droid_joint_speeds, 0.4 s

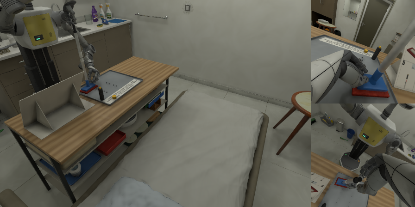R joints 110 36 -64 81 135 -109 -90, 561 -11 1351, 26 -4 -97, -95 14 -26, 35, tips 14 25 134, 25 77 135, 7 77 135, -11 77 131. L joints 9 30 -50 109 -14 -37 113, 556 35 880, 25 -79 -56, -95 -30 0, 9, tips 16 -38 135, 25 -64 136, 7 -64 135, -11 -44 71. Torso joints 811. Base. Camera 1726 -875 1630, -41 70 -58, 86 51 0

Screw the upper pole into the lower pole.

[-0.15, -0.01, -0.04, 0.16, -0.11, 0.15, 0.00, 0.66, 0.000, 0.000, 0.000, 0.000, 0.000, 0.000, 0.000, 0.000, 0.000, 0.000, 0.000, 0.000, 0.00, -0.02, -0.01, -0.12, -0.04, 0.09, 0.03, 0.90, 0.000, 0.000, 0.000, 0.000, 0.000, 0.000, 0.000, 0.000, 0.000, 0.000, 0.000, 0.000, -0.001, 0.000, 0.000, 0.000]
